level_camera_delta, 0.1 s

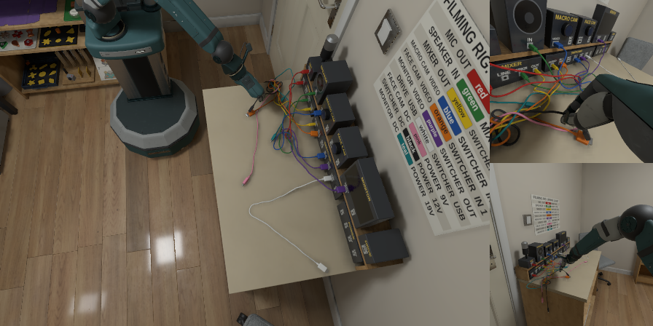R 99 920 662, 36 91 23, 54 0 -84, 0, tips 15 41 125, 17 51 125, 6 45 62. Base. Camera 996, 3 92 38, 100 -4 0

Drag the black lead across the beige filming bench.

R500500500t503526489i505476488m500500500
